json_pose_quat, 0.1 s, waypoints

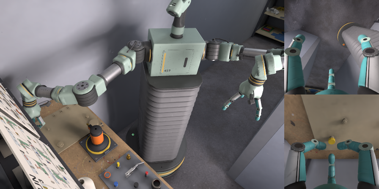R 268 -770 45, 14 -18 -97, 98 14 12, 32, tips 0 -24 132, 21 12 133, -21 12 133. L 404 239 262, 0 0 -100, 0 -100 0, 142, tips 0 82 147, 71 -41 147, -71 -41 147. Base. Camera 974 -329 929, -71 13 -69, 12 99 5
{"right": {"position": [0.268, -0.770, 0.045], "rotation": [0.113, 0.656, 0.746, -0.021], "gripper": 0.032, "thumb": [0.000, -0.024, 0.132], "index": [0.021, 0.012, 0.133], "middle": [-0.021, 0.012, 0.133]}, "left": {"position": [0.404, 0.239, 0.262], "rotation": [0.001, -1.000, -0.001, 0.001], "gripper": 0.142, "thumb": [0.000, 0.082, 0.147], "index": [0.071, -0.041, 0.147], "middle": [-0.071, -0.041, 0.147]}, "base": [0.000, 0.000, 0.000]}

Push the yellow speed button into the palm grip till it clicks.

{"right": {"position": [0.266, -0.770, 0.020], "rotation": [0.094, 0.657, 0.748, -0.018], "thumb": [0.000, -0.024, 0.133], "index": [0.020, 0.012, 0.132]}, "left": {"rotation": [0.000, -1.000, -0.001, 0.000]}, "base": [0.000, -0.001, 0.001]}
